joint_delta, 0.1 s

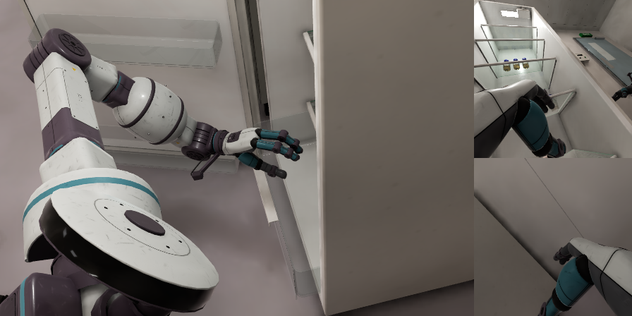R joints 59 19 -6 97 78 -48 21, 855 -106 443, 7 95 -30, 100 -6 6, 119, tips 21 -14 152, 30 130 154, 6 130 155. L joints -19 80 12 101 -130 -69 -164, 570 501 433, 76 -53 -37, -35 14 -93, 77, tips 21 -10 153, 30 -106 155, 6 -107 155. Torso joints 27. Camera 396 -471 1829, 3 59 -81, 97 -21 -11

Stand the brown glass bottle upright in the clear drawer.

R500500500501499500502500 L454472598526468569535501t500500500i500500500m500501500 T499
